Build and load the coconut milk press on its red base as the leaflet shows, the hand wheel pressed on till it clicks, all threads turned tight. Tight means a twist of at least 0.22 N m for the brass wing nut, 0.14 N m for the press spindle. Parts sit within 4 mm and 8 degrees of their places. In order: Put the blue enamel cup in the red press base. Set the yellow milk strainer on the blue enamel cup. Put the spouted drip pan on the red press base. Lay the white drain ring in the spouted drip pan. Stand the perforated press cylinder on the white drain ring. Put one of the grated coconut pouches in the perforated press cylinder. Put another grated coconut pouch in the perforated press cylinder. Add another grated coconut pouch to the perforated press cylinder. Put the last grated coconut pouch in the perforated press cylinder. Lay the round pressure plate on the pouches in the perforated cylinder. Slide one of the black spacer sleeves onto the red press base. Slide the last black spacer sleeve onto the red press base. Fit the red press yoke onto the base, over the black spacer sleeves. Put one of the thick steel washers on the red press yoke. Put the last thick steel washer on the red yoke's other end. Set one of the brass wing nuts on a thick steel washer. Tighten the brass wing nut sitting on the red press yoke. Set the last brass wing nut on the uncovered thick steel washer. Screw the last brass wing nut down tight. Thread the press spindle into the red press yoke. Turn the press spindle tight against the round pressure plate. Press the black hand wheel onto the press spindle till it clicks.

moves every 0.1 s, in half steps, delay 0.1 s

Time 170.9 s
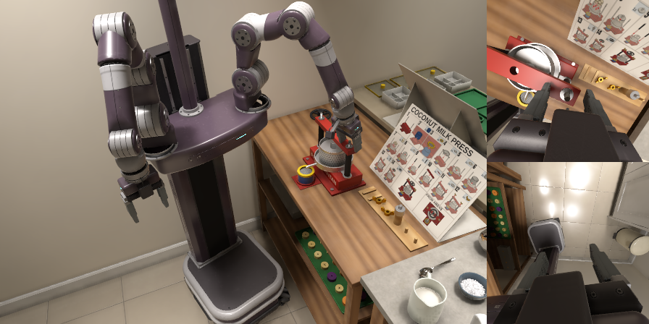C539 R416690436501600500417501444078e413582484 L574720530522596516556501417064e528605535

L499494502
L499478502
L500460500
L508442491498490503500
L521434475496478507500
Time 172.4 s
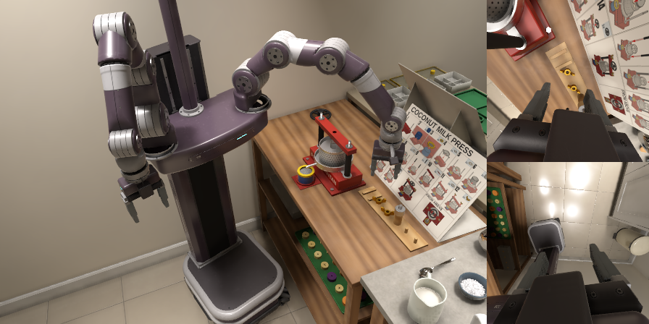C539 R416690436501600500417501444078e413582484 L598739503500600504596501470064e553629523

L497582501494488499500
L498554499497492498500
L500526500497496498500
L497508501
hold
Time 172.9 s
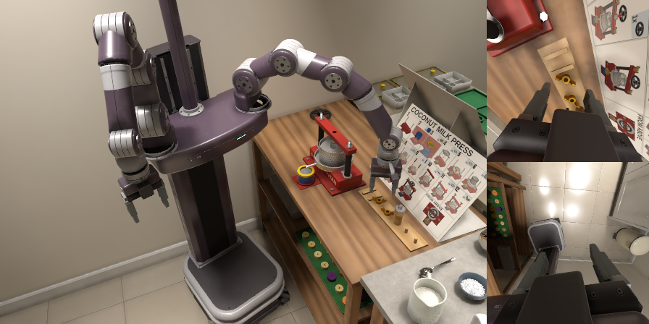C539 R416690436501600500417501444078e413582484 L598754503500600500598500479064e557644522

hold
L495516504
L493536505
L493550505
L495550502501498498500
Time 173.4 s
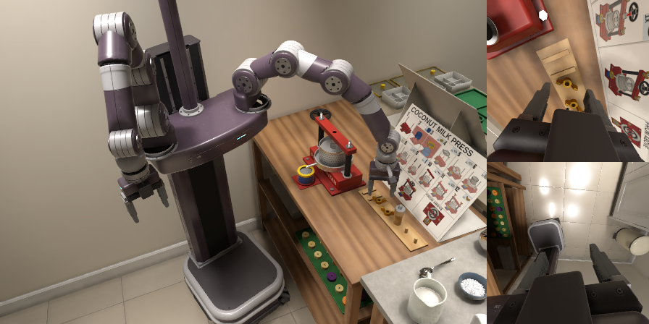C539 R416690436501600500417501444078e413582484 L597760504500600500598500479064e557647522

L497538501
L497524501
hold
hold
L500498500
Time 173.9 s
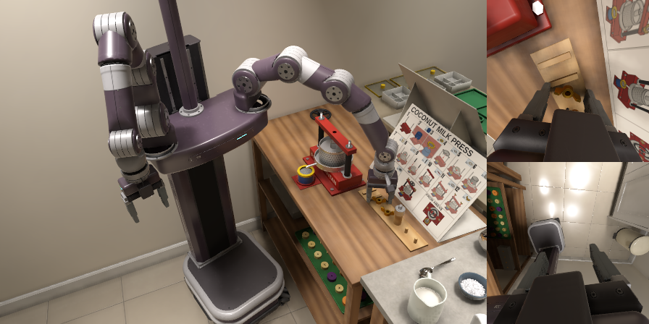C539 R416690436501600500417501444078e413582484 L597767504500600500598500479064e558655522

hold
hold
L497498501500500500460
L497498501500500500460
L499498502500500500460
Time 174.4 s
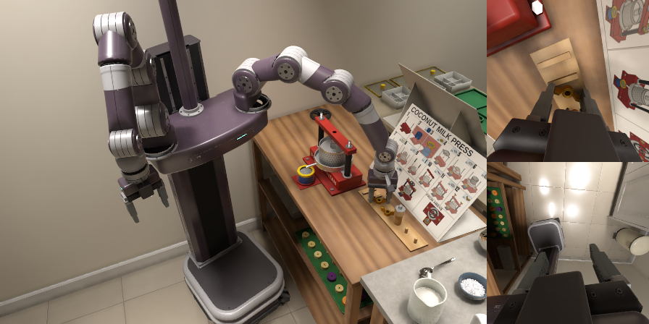C539 R416690436501600500417501444078e413582484 L597767504500600500598500479047e558655522

L499498502500500500490
L499494502500500500490
L497474501500502500490
L497448501
L499412502500502500500
L497388510500506500500
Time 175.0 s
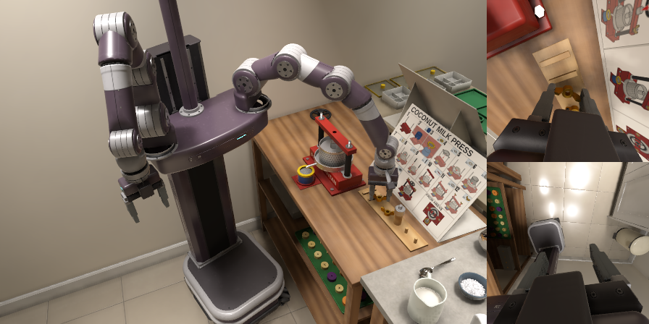C539 R416690436500600500417501444078e413582484 L597762504501600500598499479047e557650522

L493382537500510500500
L487396568501514503500
L485414597501516503500
L482432614501518503500
L480442622501518503500
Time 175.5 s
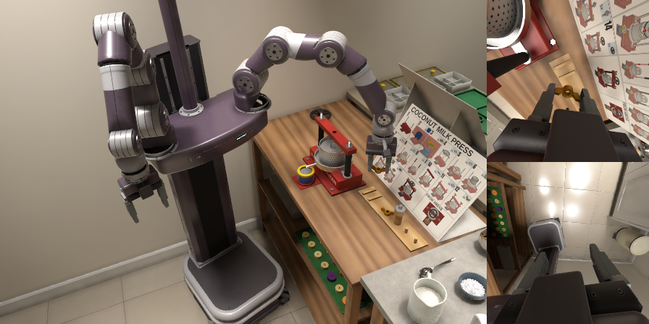C539 R416690436500600500417501444078e413582484 L595736516501600499595498469047e552625531

L474448623503518502500
L462450621503518502500
L452450615502520501500
L437448609502520501500
L425448605503518502500
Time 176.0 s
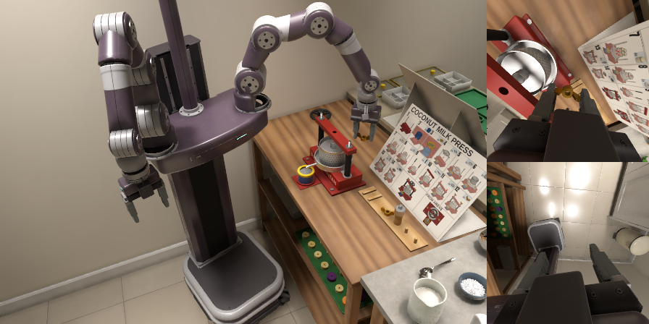C539 R416690436500600500417501444078e413582483 L588722547501600499588498453047e545609550

L416450597503518504500
L411452590503520504500
L409452584501518503500
L416458577501516503500
L439482555503512502500
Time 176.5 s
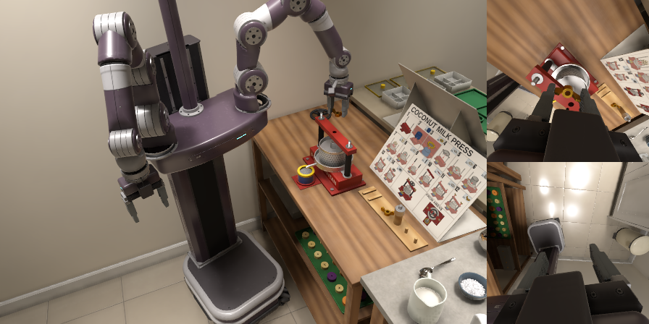C539 R416690436500600500417501444078e413582484 L567710571501600499579498439047e527595562

L465508531503506502500
L486514513
hold
hold
hold
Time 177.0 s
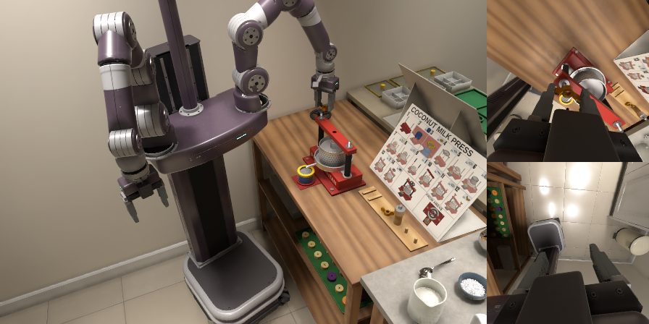C539 R416690436501600500417501444078e413582484 L558709579500600500576500435047e522594565

L486504497498500499500
L477512496
L481512496498500499500
L492510498
L498510499
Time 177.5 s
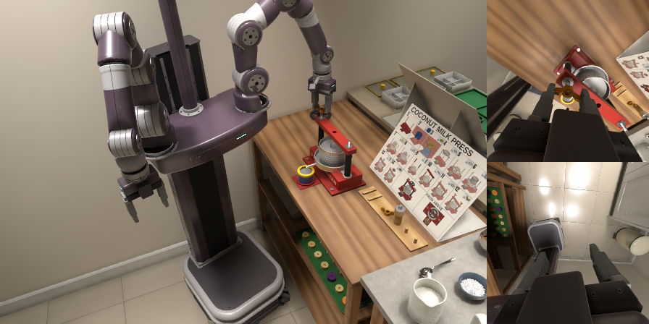C539 R416690436501600500417501444078e413582484 L555711579501600499576499435047e521594566

L500510500
hold
hold
hold
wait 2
L499500497
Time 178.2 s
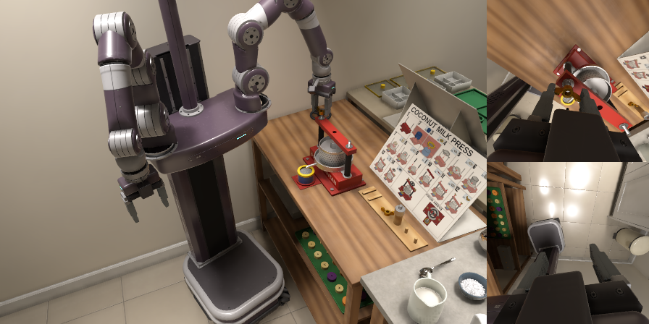C539 R416690436501600500417501444078e413582484 L555713579501600499576499435047e523595566

hold
hold
hold
L498508499
L498518499
L499518497
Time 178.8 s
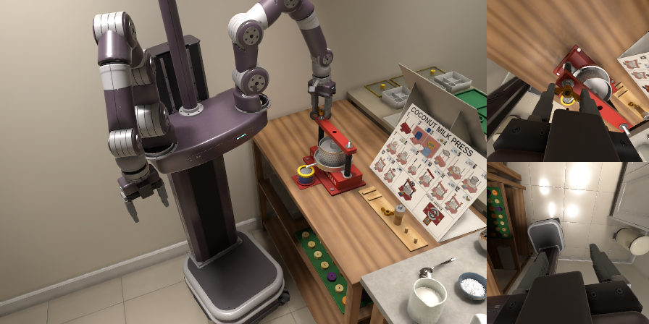C539 R416690436501600500417501444078e413582484 L555714579501600499576499435047e523595566

L499512497
L498506499498504499500
L499500497498516499500
L499500497498552499500
L499500497498588499500
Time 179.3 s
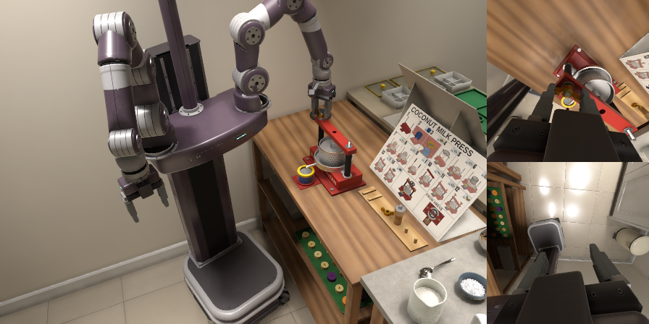C539 R416690436501600500417501444078e413582484 L555717579501600499573499431047e525597567

L498502499498606499500
L498502499500604500500
L499500497500566500500
L499500497499526502500
hold
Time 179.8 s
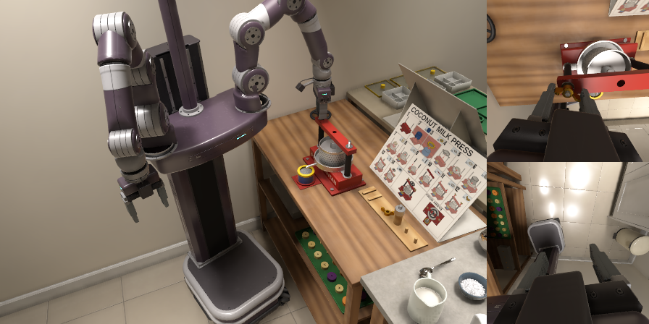C539 R416690436501600500417501444078e413582484 L555717579500600499504499400047e525597567

hold
L499498497500500500500
hold
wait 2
L499498497500500500518
hold
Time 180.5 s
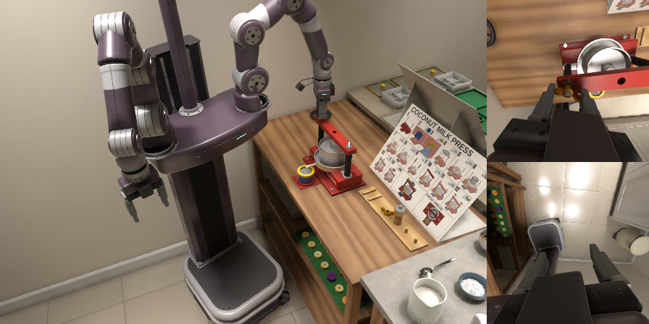C539 R416690437501600500417501444078e413582484 L555717579500600499502499400048e525597567

hold
hold
L502498501
L524496502
L549490498498500499500
L547490469
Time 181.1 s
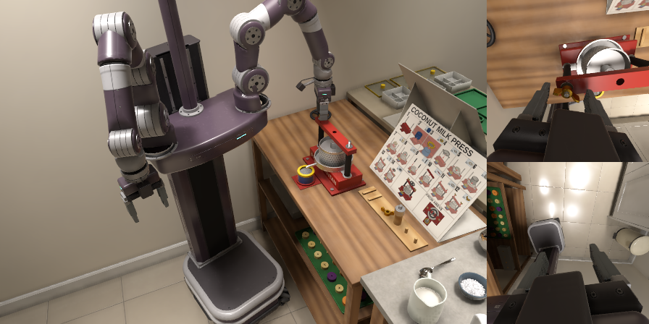C539 R416690436501600500417501444078e413582484 L557716578499600499502499400065e526598567

L522496432
L481498420
L444498428
L426498465
L422500504
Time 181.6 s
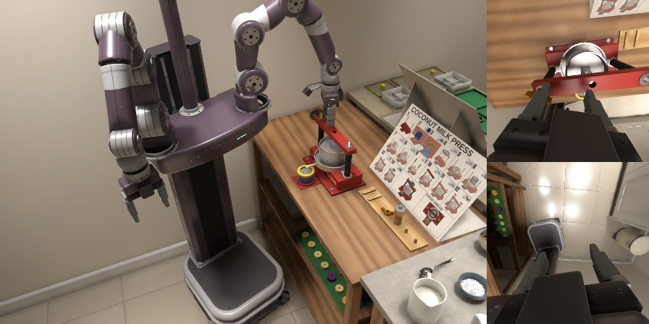C539 R416690436500600500417500444078e413582484 L559715564500600499502499400065e526596559

Re500502500 L443500537e483488522
L477500554499500502500
L519500552
L553502541
L572500515
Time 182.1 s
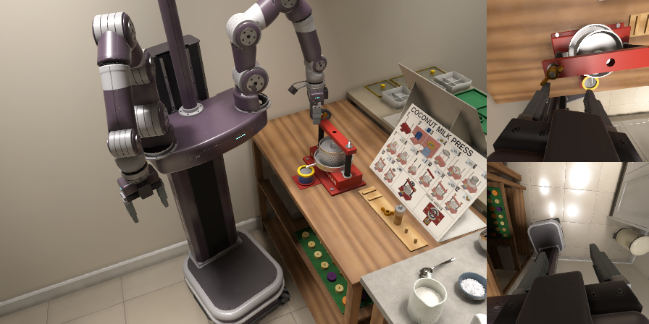C539 R416690436501600500417501444078e413582484 L549715572500600498502498400065e522594564

L578500488
L554500461
L521500446
L479498447
L444498457
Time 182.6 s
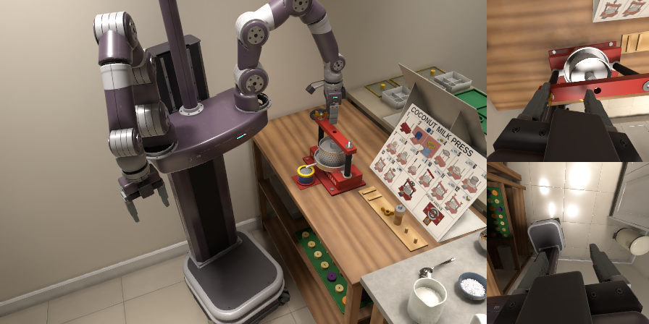C539 R416690437500600500417501444078e413582484 L564716568499600499502499400065e530597562

L425498483
L422498512
L446500539
L479500554
L518500554
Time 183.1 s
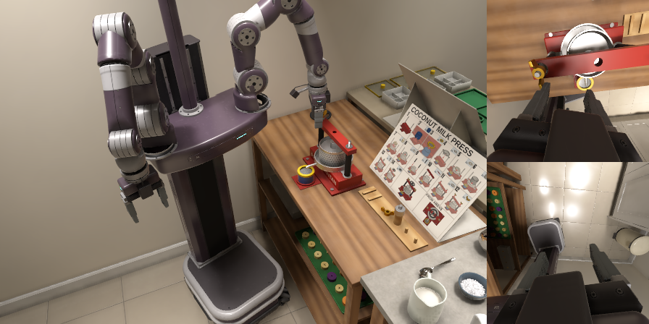C539 R416690436501600500417501444078e413582484 L548716566500600498502498400064e522594561

L552500543
L574500516
L579500489
L554500461
L521498446
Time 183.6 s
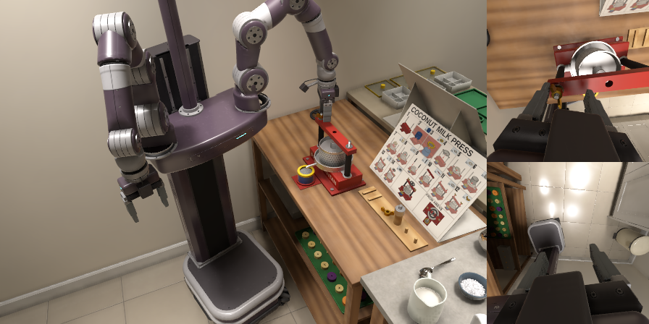C539 R416690437501600500417501444078e413582484 L560716574499600498502498400065e529597565

L478498444
L444498457
L426500484
L424498512
L446498539
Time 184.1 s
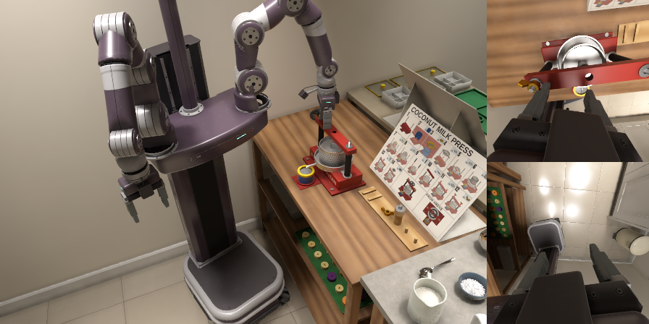C539 R416690436500600500417501444078e413582484 L555716563500600499502499400065e526595559

L479500554
L518502554
L552500543
L574500516
L578500488
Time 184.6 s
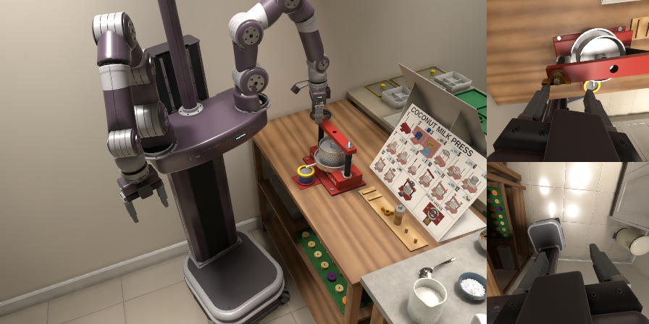C539 R416690436501600500417501444078e413582484 L552716574499600497502497400064e525596565

L554500461
L521498446
L480498445
L446498458
L426498484
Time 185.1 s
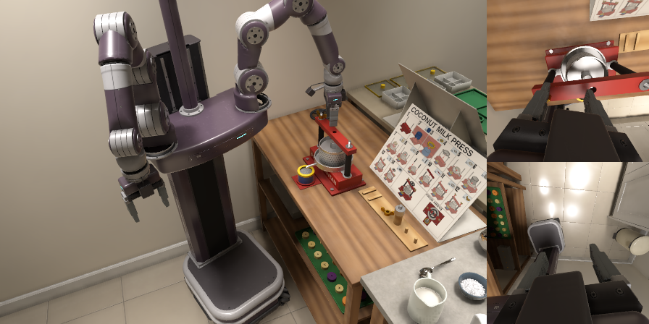C539 R416690436500600500417500444078e413582484 L562716566499600499502499400065e530597560

L422498512
L444500538
L479500554
L521500553
L551500544502496501500
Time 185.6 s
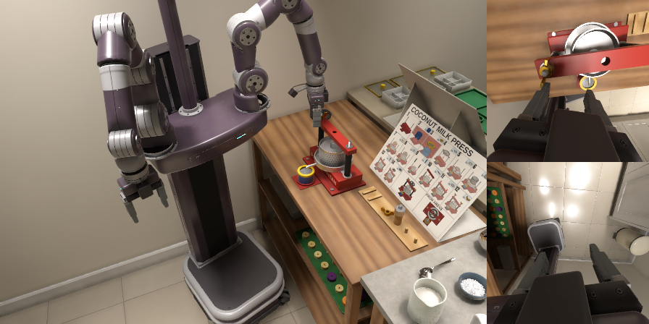C539 R416690436501600500417501444078e413582484 L548716569500600498502498400064e523594563

L552504534502466501500
L533508528502426501500
L509512517500398500500
L495512509501390498500
L489508503501422498500
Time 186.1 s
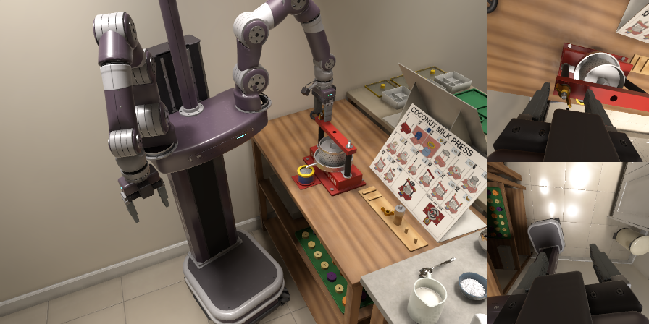C539 R416690436501600500417501444078e413582484 L557718578500600498546498411065e528598568

hold
L498498499500494500500
hold
hold
L500500500500500500460
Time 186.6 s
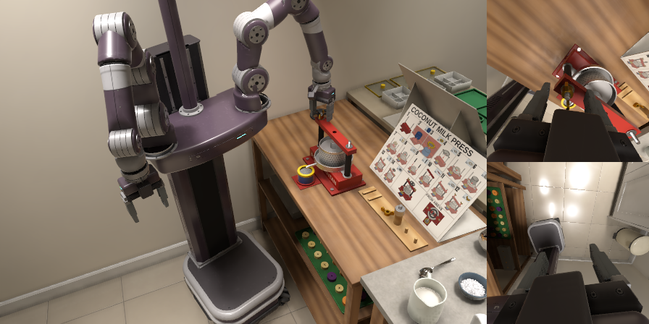C539 R416690436501600500417501444078e413582484 L555719578501600498574498432065e529598569

L500498500500500500460
L500498500500500500460
L498498499500500500476
hold
hold
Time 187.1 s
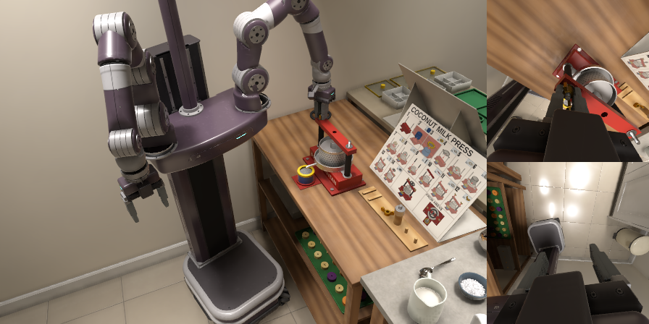C539 R416690436501600500417501444078e413582484 L555719579501600498574498432019e529598569

L501500498500504500500
L500500500500536500500
L500500500500576500500
L500500500500600500500
L500500500500604500500
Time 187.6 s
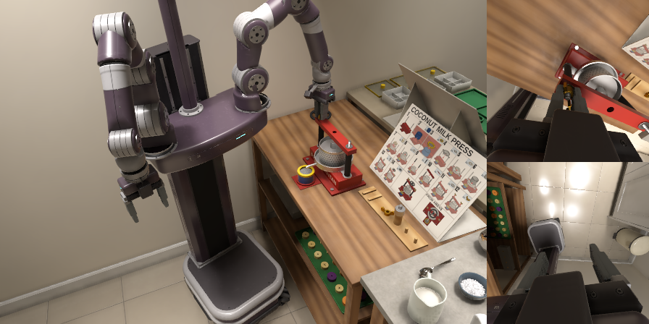C539 R416690436501600500417501444078e413582484 L555719579500600498553498416019e529598569

L501500498500606500500
L501500498500606500500
L501500498500606500500
L501500498500606500500
L501500498500592500500
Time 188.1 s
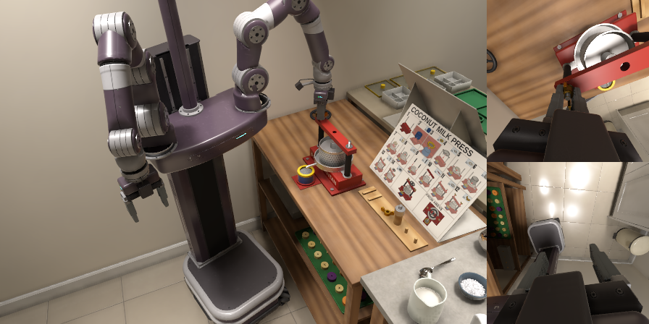C539 R416690437501600500417501444078e413582484 L555719579498600499462498407019e529599568

L501500498500576500500
L499500497500558500500
L499500497500542500500e495500497
L499500497498530499500
L499500497498522499500
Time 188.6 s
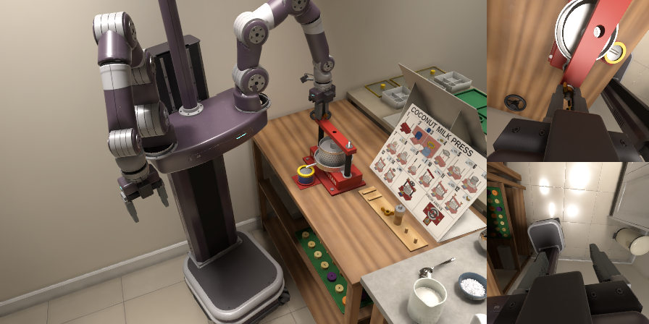C539 R416690436501600500417501444078e413582484 L555719579498600500415499448019e529599568

L499500497500514500500
hold
hold
L499500497499506502500
L499500497499512502500
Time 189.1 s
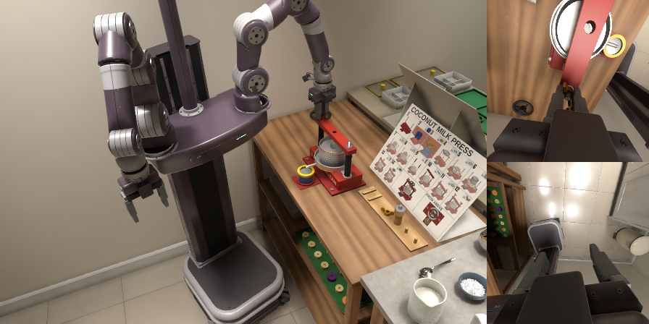C539 R416690436501600500417501444078e413582484 L555719579498600501410499457019e529599568

L499500497500516500500
L499500497500516500500
hold
hold
hold
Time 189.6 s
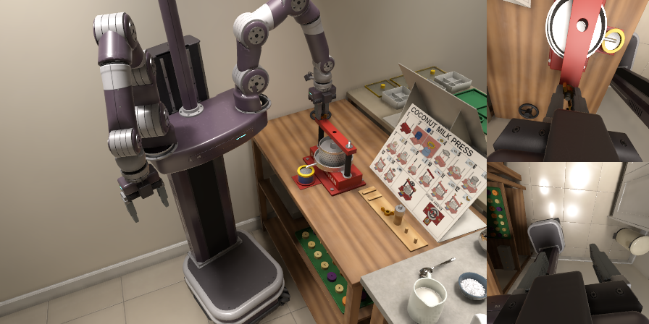C539 R416690436501600500417501444078e413582484 L555719579498600501406499467019e529599568

L499500497499510502500
L499500497499516502500
hold
hold
hold
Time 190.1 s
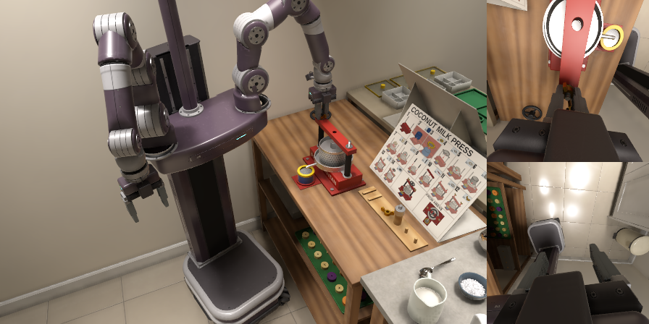C539 R416690436501600500417501444078e413582484 L555720579498600501404498473019e529599568

L499500497498508499500
L499500497498512499500
hold
hold
L499500497499502502517
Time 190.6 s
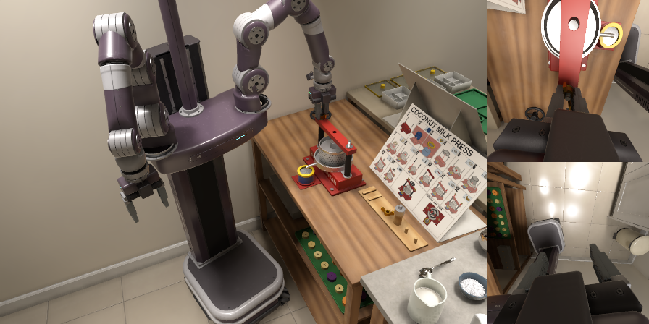C539 R416690436501600500417501444078e413582484 L555720579499600501403499477019e529599568

hold
L499498497500502500500
hold
L497494501
L497478501
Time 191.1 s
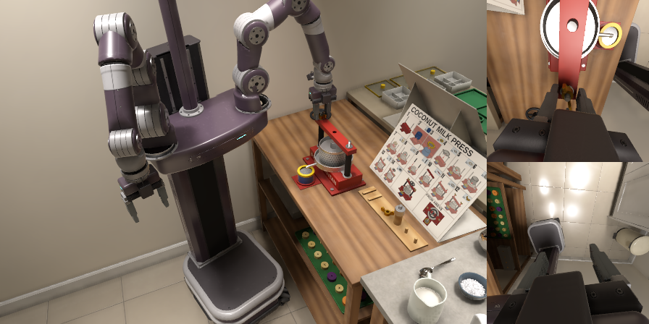C539 R416690436501600500417501444078e413582484 L556719579498600501402498478036e529599568

L502458497500498500500
L518446480500494500500
L537450459500488500500
L558480434500482500500
L576514417498478499500
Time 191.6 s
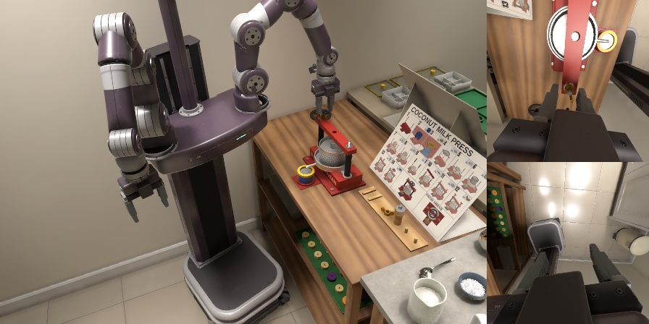C539 R416690436501600500417501444078e413582484 L559710575498600501403499474036e524593563

L583534409498476499500
L583540409498476499500
L579540404498476499500
L572540400497476498500
L563540396497478496500
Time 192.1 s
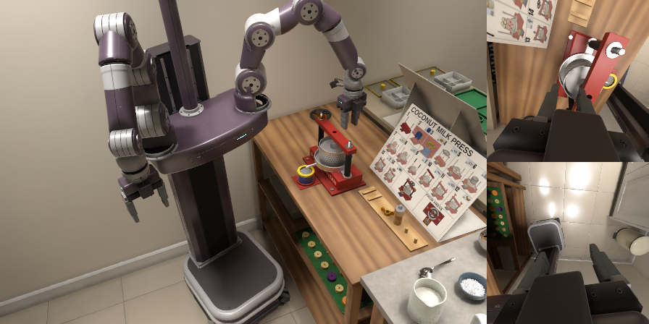C539 R416690436501600500417501444078e413582484 L580717552498600501411498455036e540603552

L554542391497478496500
L543542387497476496500
L533540383497476496500
L526540379499476497500
L520542378499478497500
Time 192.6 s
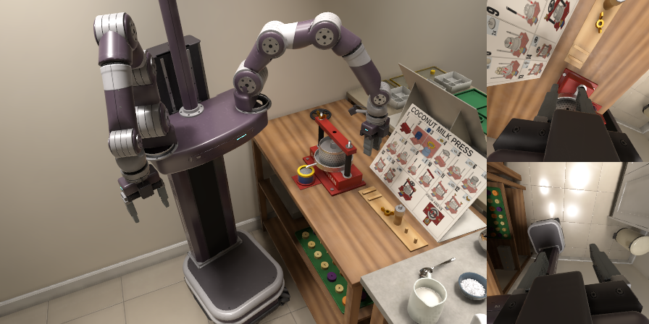C539 R416690436501600500417501444078e413582484 L593728524499600501422500437036e551617536

L518548382497478496500
L516558390497478498500
L512574408497480498500
L508584429498482499500
L504576456498488499500
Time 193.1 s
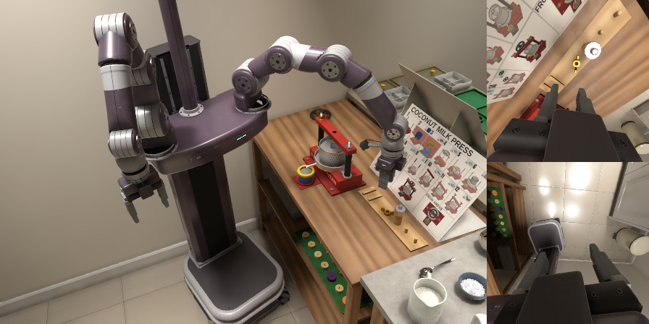C539 R416690436501600500417501444078e413582484 L598742495499600501436500423036e555636518

L502556480497494496500
L500528496
L497510501
L497500501
hold
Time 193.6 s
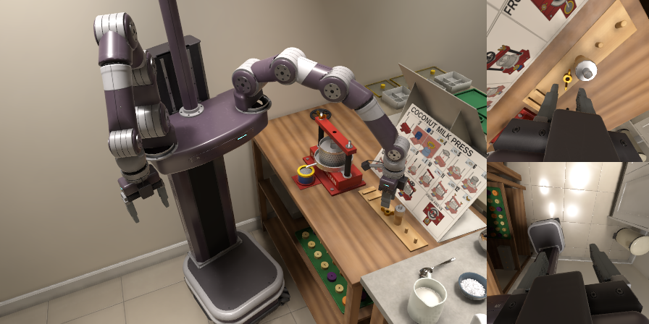C539 R416690436501600500417501444078e413582484 L599755489500600500440500420036e556648515

L500502500
L504518500
L508538498500502500500
L505552498
L503556499500502500500
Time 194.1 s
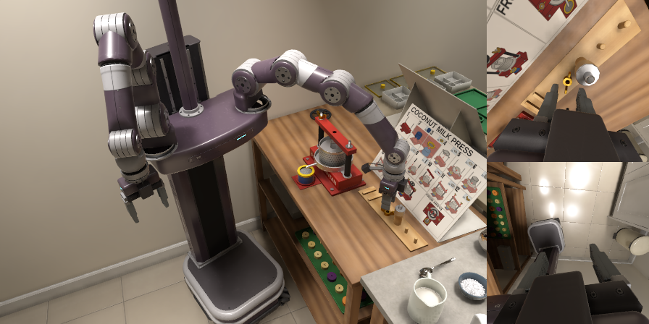C539 R416690436501600500417501444078e413582484 L600759489500600500440500420036e556653514

L500544500
L497528501
L498510499
hold
L499498502
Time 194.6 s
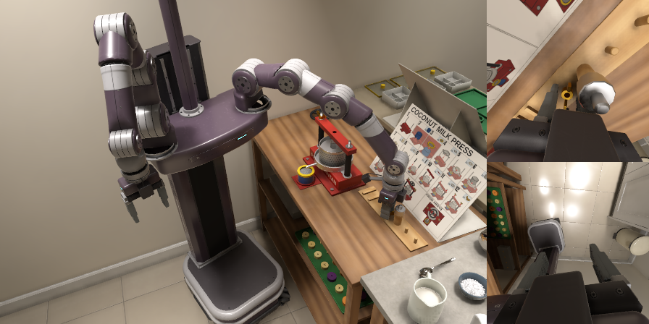C539 R416690436501600500417501444078e413582484 L600769489500600500439500421036e556663514

hold
hold
hold
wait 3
L499498502500500500464
hold
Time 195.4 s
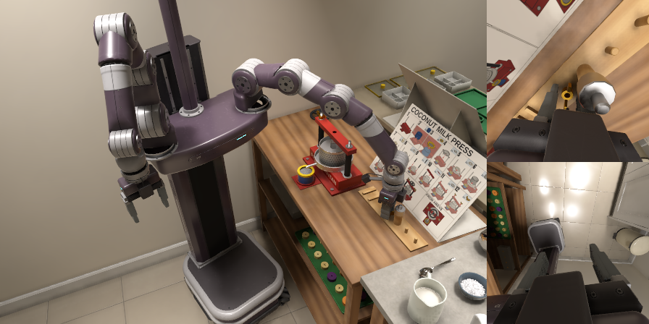C539 R416690436501600500417501444078e413582484 L600769489500600500439500421036e556663514

hold
hold
L498484503
L498462508
L500434525498494499500
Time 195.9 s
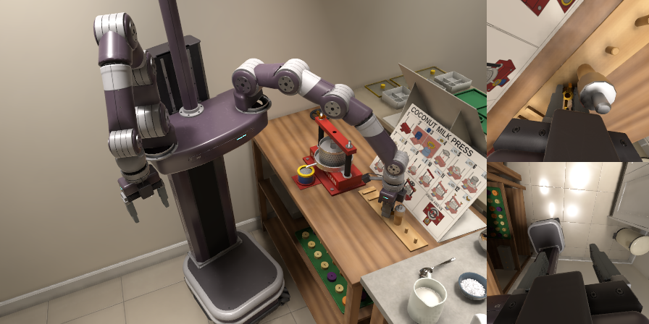C539 R416690436500600500417501444078e413582484 L600768489500600500439500421020e556662514

L498414556500486500500
L496400580501478503500
L493394590501476503500
L485392588501474503500
L469392579502474501500
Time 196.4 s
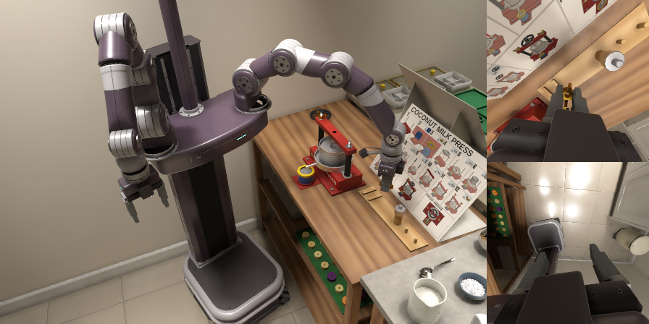C539 R416690436500600500417501444078e413582484 L600746504501600499450500413020e557637523

L450392568502474501500
L434392557501476503500
L422394546503476504500
L417400538503476504500
L429426529501480503500
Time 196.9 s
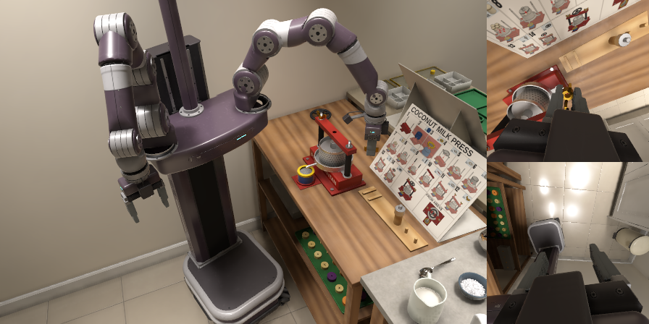C539 R416690436500600500417501444078e413582484 L587719520501600499471500404020e543608535

L451468518501486503500
L475496509
L491504504
hold
hold
